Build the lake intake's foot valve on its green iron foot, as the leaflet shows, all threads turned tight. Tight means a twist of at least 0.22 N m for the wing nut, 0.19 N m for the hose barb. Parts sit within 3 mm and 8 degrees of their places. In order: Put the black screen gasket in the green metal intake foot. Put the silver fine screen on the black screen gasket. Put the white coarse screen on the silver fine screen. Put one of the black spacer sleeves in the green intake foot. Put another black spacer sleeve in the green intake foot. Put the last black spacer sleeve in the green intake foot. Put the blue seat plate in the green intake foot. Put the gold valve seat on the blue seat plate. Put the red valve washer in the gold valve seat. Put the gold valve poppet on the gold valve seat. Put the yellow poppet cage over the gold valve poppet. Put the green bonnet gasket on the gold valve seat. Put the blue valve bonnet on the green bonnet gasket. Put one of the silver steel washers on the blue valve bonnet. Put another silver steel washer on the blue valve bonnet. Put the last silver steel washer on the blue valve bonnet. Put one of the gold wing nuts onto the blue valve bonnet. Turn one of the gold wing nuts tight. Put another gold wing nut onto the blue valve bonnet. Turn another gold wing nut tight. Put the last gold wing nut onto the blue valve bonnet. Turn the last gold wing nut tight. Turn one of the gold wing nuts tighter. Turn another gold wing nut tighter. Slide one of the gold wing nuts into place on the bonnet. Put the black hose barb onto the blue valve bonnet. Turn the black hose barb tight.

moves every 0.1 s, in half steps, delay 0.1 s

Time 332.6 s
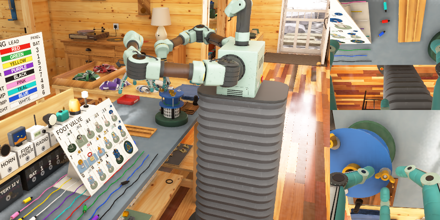C522 R498657739500600500419500559042t500471647i525514646m475514646e559581772 L465631659500600500488500599142t500588644i576456643m424456643e476587591

R501498502500450500500
hold
hold
hold
R495496503t500504500i497498500m503499500
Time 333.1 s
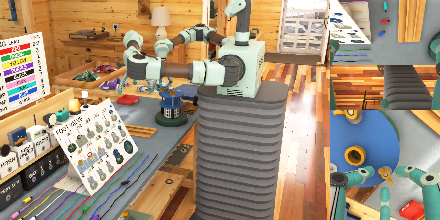C522 R498657740500600500405500531042t500471647i525514646m475514646e559581772 L465631659500600500488500599142t500588644i576456643m424456643e476587591

R490496507500504500500t500504499i496498499m504498499
R491498508500520500500t500503500i498499500m502499500
R499498504500542500500t500504499i496498499m504497499
R508498500500578500500t500508498i491495497m509495497
R513496500500608500500t500501500i499499500m501499500
